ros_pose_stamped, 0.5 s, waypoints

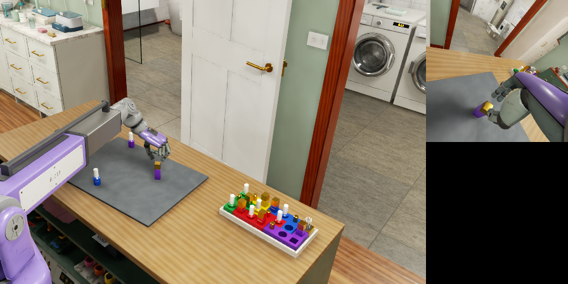R 691 342 112, 0 0 -100, 76 -65 0, 24, tips 15 28 122, 24 67 123, 6 67 123, -8 31 79, -18 32 70. Base. Camera 9 -794 982, 55 66 -52, 78 -62 5
pose: {position: {x: 0.6907, y: 0.3418, z: 0.1119}, orientation: {x: -0.907, y: -0.421, z: -0.001, w: 0.001}}
gripper: {position: 0.0244}
thumb: {thumb_x: 0.0153, thumb_y: 0.0277, thumb_z: 0.1222}
index: {index_x: 0.0235, index_y: 0.0669, index_z: 0.1230}
middle: {middle_x: 0.0060, middle_y: 0.0673, middle_z: 0.1227}
ring: {ring_x: -0.0083, ring_y: 0.0312, ring_z: 0.0786}
little: {little_x: -0.0178, little_y: 0.0324, little_z: 0.0703}
base: {forward: 0.0000, left: 0.0000, turn_left: 0.000}

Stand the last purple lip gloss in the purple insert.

pose: {position: {x: 0.6903, y: 0.3426, z: 0.0677}, orientation: {x: -0.918, y: -0.398, z: 0.001, w: 0.000}}
gripper: {position: 0.0297}
thumb: {thumb_x: 0.0153, thumb_y: 0.0248, thumb_z: 0.1222}
index: {index_x: 0.0235, index_y: 0.0697, index_z: 0.1230}
middle: {middle_x: 0.0060, middle_y: 0.0702, middle_z: 0.1227}
ring: {ring_x: -0.0083, ring_y: 0.0309, ring_z: 0.0776}
little: {little_x: -0.0176, little_y: 0.0326, little_z: 0.0710}
base: {forward: 0.0000, left: -0.0001, turn_left: 0.000}
